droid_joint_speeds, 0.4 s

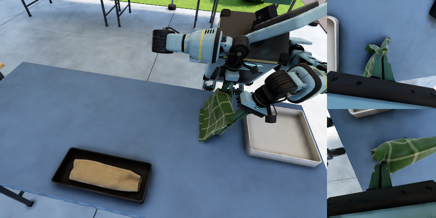R joints 153 36 -88 116 120 -96 -8, 397 -127 177, 0 1 -100, 100 0 0, 3. L joints 140 2 -85 62 114 -83 63, 561 -94 176, 0 -38 -92, 1 -92 38, 2. Torso joints 318. Base. Camera 1050 -324 750, -64 -8 -76, -15 99 3

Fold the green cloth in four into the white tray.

[0.00, 0.00, 0.00, 0.00, 0.00, 0.00, 0.00, 0.98, 0.00, 0.00, 0.00, 0.01, 0.00, 0.00, 0.00, 1.00, 0.000, 0.012, 0.149, -0.012]
